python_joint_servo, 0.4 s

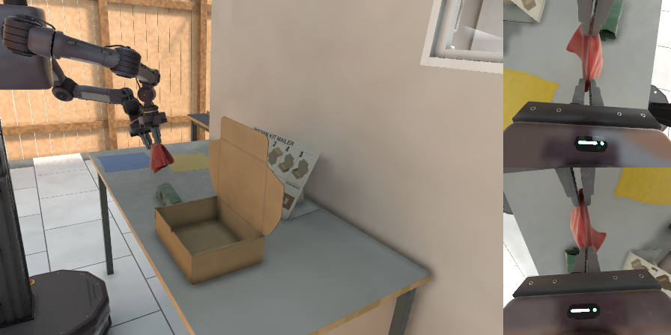R joints 77 6 -99 69 -80 -20 50, 521 -32 997, 15 -17 -97, 96 25 10, 3. L joints 21 28 -34 86 -57 -24 17, 503 49 949, 23 -58 -78, -96 -25 -10, 8. Torso joints 919. Base. Camera 137 -1573 1461, 46 82 -34, 88 -47 6
right.servo_j([1.348, 0.110, -1.734, 1.208, -1.401, -0.356, 0.871])
right.gripper.move(0.003)
left.servo_j([0.361, 0.488, -0.601, 1.493, -1.000, -0.416, 0.300])
left.gripper.move(0.008)
torso.move(0.919)
base.move(0.000, 0.000, 0.000)

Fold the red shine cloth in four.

right.servo_j([1.358, 0.141, -1.754, 1.260, -1.361, -0.361, 0.907])
right.gripper.move(0.006)
left.servo_j([0.360, 0.494, -0.617, 1.515, -0.981, -0.452, 0.286])
left.gripper.move(0.005)
